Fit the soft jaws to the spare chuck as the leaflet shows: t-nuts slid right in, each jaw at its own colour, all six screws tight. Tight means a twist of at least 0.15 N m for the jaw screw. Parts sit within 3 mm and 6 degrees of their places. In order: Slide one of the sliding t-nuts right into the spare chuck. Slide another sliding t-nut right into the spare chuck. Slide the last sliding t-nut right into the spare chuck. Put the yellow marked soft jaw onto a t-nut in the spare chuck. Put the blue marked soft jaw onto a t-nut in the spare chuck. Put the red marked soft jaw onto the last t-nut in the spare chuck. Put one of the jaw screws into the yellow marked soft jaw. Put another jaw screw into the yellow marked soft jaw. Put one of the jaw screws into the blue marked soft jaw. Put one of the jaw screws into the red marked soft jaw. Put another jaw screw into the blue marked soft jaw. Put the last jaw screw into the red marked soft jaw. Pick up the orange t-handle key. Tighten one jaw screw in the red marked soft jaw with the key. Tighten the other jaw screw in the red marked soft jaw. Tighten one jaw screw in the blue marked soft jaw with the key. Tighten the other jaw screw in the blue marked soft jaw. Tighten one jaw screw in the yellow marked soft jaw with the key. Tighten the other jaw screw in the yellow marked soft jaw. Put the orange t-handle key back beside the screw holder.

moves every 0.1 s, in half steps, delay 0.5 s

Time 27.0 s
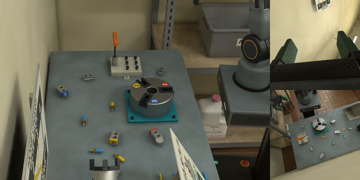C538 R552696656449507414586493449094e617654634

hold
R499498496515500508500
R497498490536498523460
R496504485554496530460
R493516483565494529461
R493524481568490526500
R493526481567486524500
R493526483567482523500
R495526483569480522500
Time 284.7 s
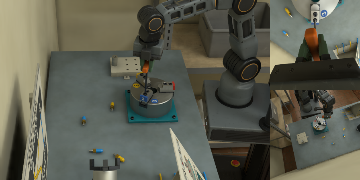C538 R519732571501600500600499499017e596675606

R500500500498382501500
R500500500498380501500
R500498500500380500500
R500500500500380500500
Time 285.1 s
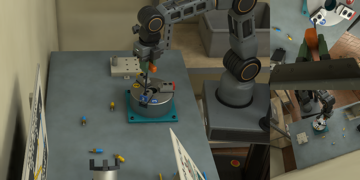C538 R519732571501600500573499569017e596675606

R500500500500378500500
R500500500500380500500
R500500500500380500500
R500498500500380500500
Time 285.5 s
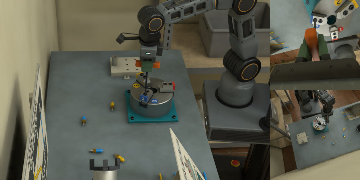C538 R519732571501600499494501600017e596675606

R500498500500380500500
R500500500500380500500
R500500500500380500500
R502500499500380500500
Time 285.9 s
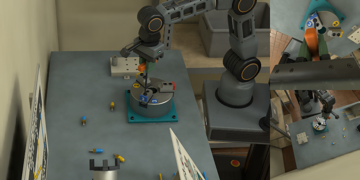C538 R519732571501600500419501559017e596675606

R502500499500380500500
R500500500500380500500
R501500502500380500500
R501502502499388498500
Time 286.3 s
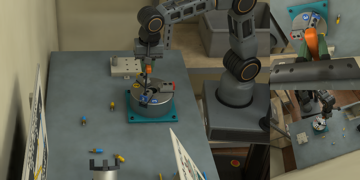C538 R519732571501600500406501465017e596675606

R500504500499430498500
R498506501498480501500
R500506500500544500500
R500502500500594500500
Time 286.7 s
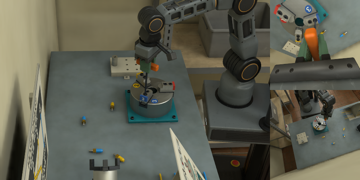C538 R519732571501600500457501410017e596675606

R500500500500618500500
R500500500500622500500
R500500500500622500500
R500500500502622499500
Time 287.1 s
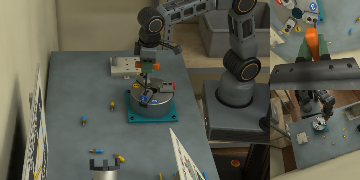C538 R519733571501600500484500401017e596675606

R500500500502622499500
R500500500500622500500
R500500500500624500500
R500500500500624500500
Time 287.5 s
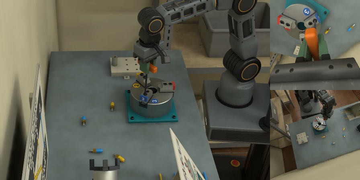C538 R519733571501600500420501440017e596675606

R500500500500622500500
R501500502500622500500
R501500502500622500500
R500500500499622498500
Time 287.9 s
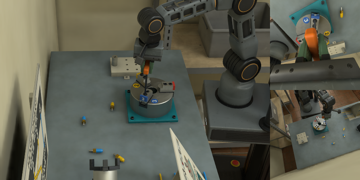C538 R519733571501600500403501524017e596675606

R500500500499622498500
R500500500500622500500
R500500500500624500500
R500500500500624500500
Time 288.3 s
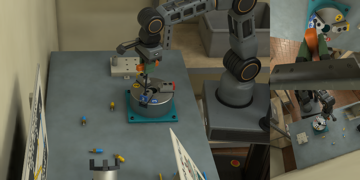C538 R519733571501600500469500595017e596675606

R500500500500624500500
R500500500500622500500
R500500500500622500500
R500500500500624500500
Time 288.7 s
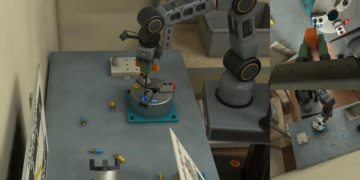C538 R519733571501600500545500589017e596675606

R502498499500624500500
R502498499500612500500
R500494500
R500490500500496500500
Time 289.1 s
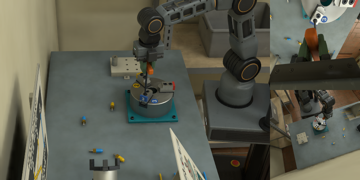C538 R519733571501600500600499509017e596675606

R500490500500438500500
R500496500500400500500
R500500500500384500500
R500500500500380500500
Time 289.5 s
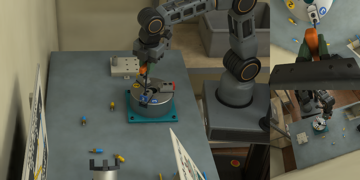C538 R519733571501600500581499442017e596675606

R500500500500380500500
R500500500499382498500
R500500500499380498500
R498500501498382501500
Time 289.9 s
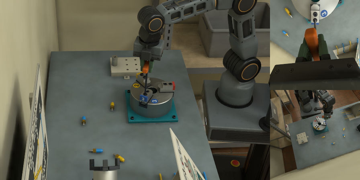C538 R519732571501600500600499499017e596675606

R500500500498380501500
R500500500500380500500
R500500500500380500500
R500500500500380500500
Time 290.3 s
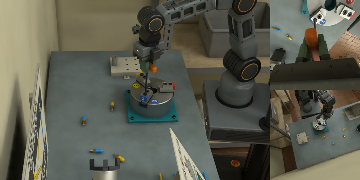C538 R519732571501600500565499576017e596675606

R501498502500380500500
R500498500500380500500
R500500500500380500500
R500500500500378500500
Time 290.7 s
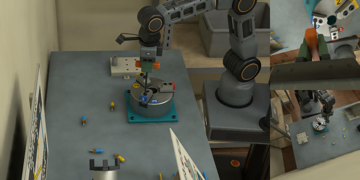C538 R519732571501600500494500600017e596675606

R500500500500380500500
R500500500500380500500
R500500500500380500500
R502500499500380500500
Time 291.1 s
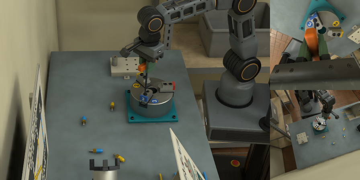C538 R519732571501600500419501559017e596675606

R503498501500382500500
R501498502500382500500
R500500500498380501500
R500500500498386501500
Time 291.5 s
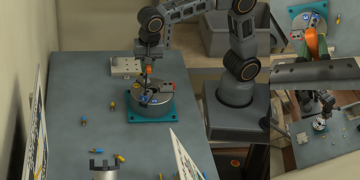C538 R519732571501600500406501465017e596675606

R500500500500428500500
R500500500500474500500
hold
R500500500500500500500
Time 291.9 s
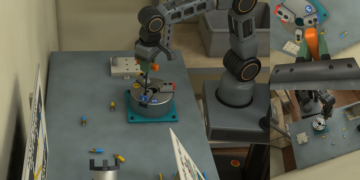C538 R519732571501600500456501410017e596675606

hold
R500504500
R501506502500510500500
R501506502500550500500
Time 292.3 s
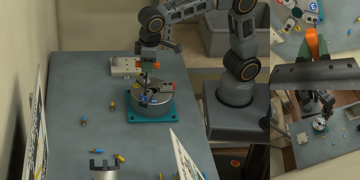C538 R519732571501600500498500400017e596675606

R500502500500596500500
R500500500502618499500
R500500500501622497500
R500500500500622500500
R500500500500622500500
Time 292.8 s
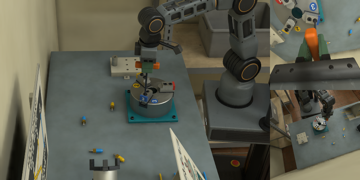C538 R519733571500600500491500400017e596675606

R500500500502622499500
R500500500500622500500
R500500500500622500500
R500500500500622500500
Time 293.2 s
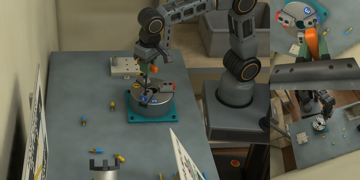C538 R519733571501600500427501432017e596675606

R500500500499622498500
R501500502500622500500
R501500502500624500500
R500500500499624498500
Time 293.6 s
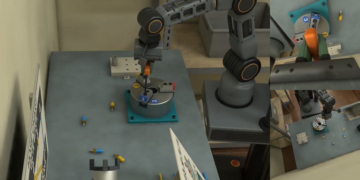C538 R519733571501600500401501514017e596675606

R500500500499622498500
R500500500502622499500
R500500500502624499500
R501500502500622500500
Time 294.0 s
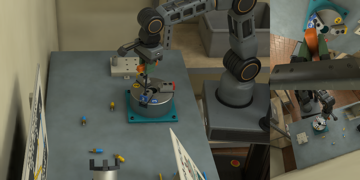C538 R519733571501600500459501591017e596675606

R501500502500622500500
R503500501500622500500
R500500500502622499500
R500500500502624499500
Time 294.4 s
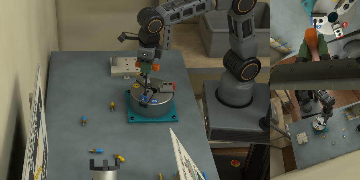C538 R519733571501600500535500593017e596675606

R500500500500624500500
R503498501500612500500
R502494499500560500500
R500492500500496500500
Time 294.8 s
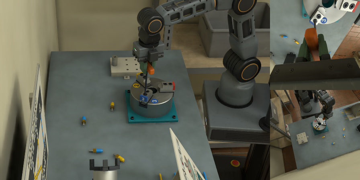C538 R519733571501600499598499520017e596675606

R500490500500438500500
R500496500500400500500
R500500500500384500500
R500500500500380500500
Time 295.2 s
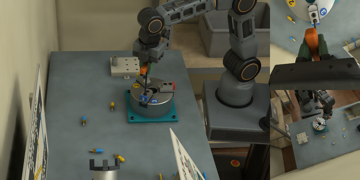C538 R519733571501600499581499442017e596675606

R500500500500382500500
R498500501499382498500
R500500500499380498500
R500500500500380500500
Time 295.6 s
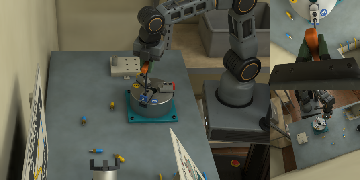C538 R519732571501600500599499489017e596675606

R500500500498380501500
R500500500500382500500
R500500500500380500500
R500498500500380500500
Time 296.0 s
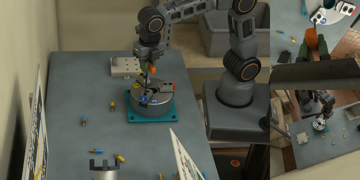C538 R519732571501600500573499569017e596675606

R500498500500380500500
R500500500500380500500
R500500500500380500500
R500500500500380500500
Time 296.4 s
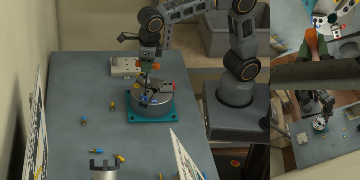C538 R519732571501600500505500600017e596675606

R500500500500380500500
R502500499500380500500
R500498500500380500500
R500498500500380500500
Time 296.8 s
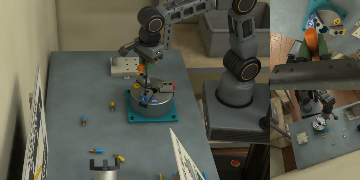C538 R519732571501600500419501559017e596675606

R500500500499380498500
R501500502500380500500
R501502502500380500500
R501502502500388500500
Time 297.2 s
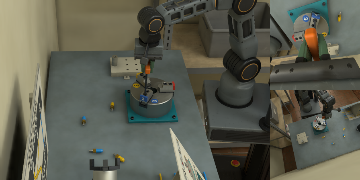C538 R519732571501600500401501487017e596675606

R500504500500428500500
R500506500500480500500
R500504500500544500500
R500502500500592500500
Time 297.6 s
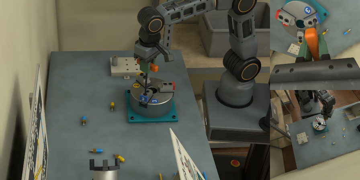C538 R519732571501600500457500410017e596675606

R500500500500614500500
R500500500500616500500
R500500500500618500500
R500500500500618500500
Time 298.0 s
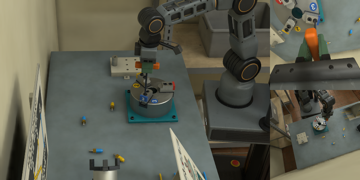C538 R519733571501600500496500400017e596675606

R500500500500618500500
R500500500500618500500
R500500500500618500500
R500500500499618498500
